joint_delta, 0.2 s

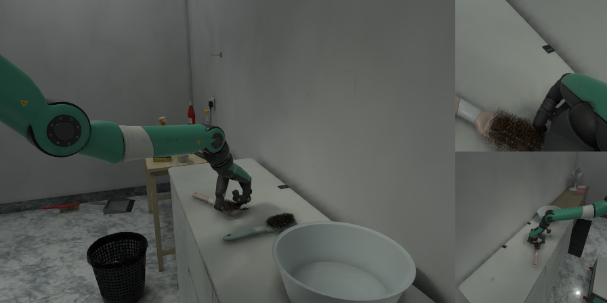R joints -24 36 46 0 -51 1, 742 322 18, -10 -4 -99, 91 40 -10, 22, tips 24 29 133, 25 87 135, 9 55 89. Camera 466 -586 477, 27 92 -28, 96 -29 -3

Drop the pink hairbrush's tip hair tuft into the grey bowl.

R500500500500500500496t500502500i500497499m500500500
